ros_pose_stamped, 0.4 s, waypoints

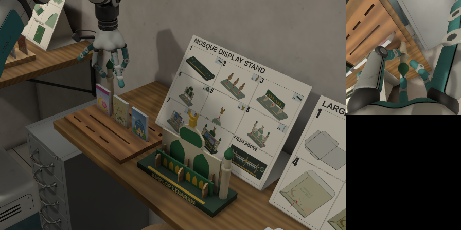R 657 339 130, 0 0 -100, 100 -1 0, 32, tips 0 -24 147, 112 -36 129, 14 19 147, -14 20 147, -108 -35 134. Base. Camera -108 -725 811, 59 59 -54, 73 -69 4
pose: {position: {x: 0.6569, y: 0.3388, z: 0.1296}, orientation: {x: 0.710, y: 0.704, z: 0.000, w: 0.002}}
gripper: {position: 0.0319}
thumb: {thumb_x: 0.0000, thumb_y: -0.0239, thumb_z: 0.1469}
index: {index_x: 0.1122, index_y: -0.0363, index_z: 0.1294}
middle: {middle_x: 0.0140, middle_y: 0.0192, middle_z: 0.1466}
ring: {ring_x: -0.0140, ring_y: 0.0196, ring_z: 0.1468}
little: {little_x: -0.1078, little_y: -0.0351, little_z: 0.1338}
base: {forward: 0.0000, left: 0.0000, turn_left: 0.000}

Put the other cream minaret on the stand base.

pose: {position: {x: 0.6569, y: 0.3388, z: 0.1299}, orientation: {x: 0.710, y: 0.704, z: -0.001, w: -0.001}}
gripper: {position: 0.0198}
thumb: {thumb_x: 0.0000, thumb_y: -0.0168, thumb_z: 0.1469}
index: {index_x: 0.1124, index_y: -0.0363, index_z: 0.1292}
middle: {middle_x: 0.0110, middle_y: 0.0152, middle_z: 0.1465}
ring: {ring_x: -0.0110, ring_y: 0.0146, ring_z: 0.1468}
little: {little_x: -0.1128, little_y: -0.0371, little_z: 0.1288}
base: {forward: -0.0002, left: -0.0001, turn_left: 0.000}
